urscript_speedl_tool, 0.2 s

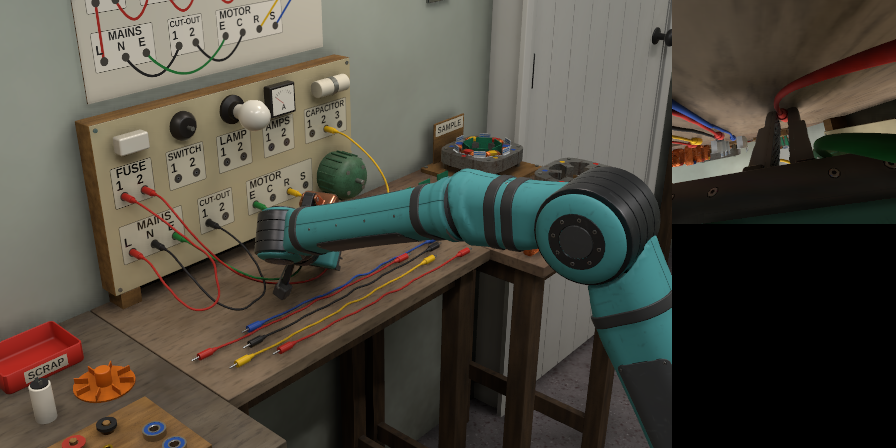R -33 708 1388, 33 60 73, -91 0 41, 10. Base. Camera 723, -1 41 91, 100 3 0

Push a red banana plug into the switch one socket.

speedl(in_tool([0.000, 0.000, 0.000, 0.00, 0.00, 0.00]), a=5)
rq_move(255)
set_base([0.000, 0.000, 0.00])
